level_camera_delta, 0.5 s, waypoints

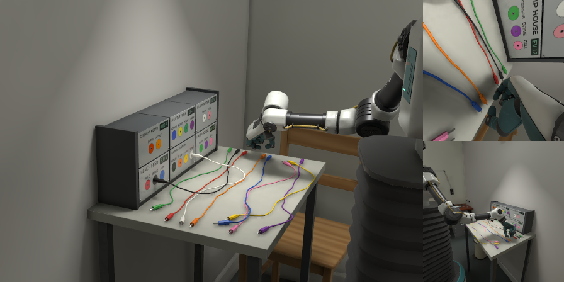R 200 588 1790, 41 79 45, -88 23 41, 5, tips 17 32 107, 18 62 108, 6 43 74, -10 40 66, -21 39 60. Base. Camera 621, 1 30 95, 100 -2 0

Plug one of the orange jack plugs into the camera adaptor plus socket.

R499529499500500500501t500499500i500500500m500500500r500500500l501500499 B500500500
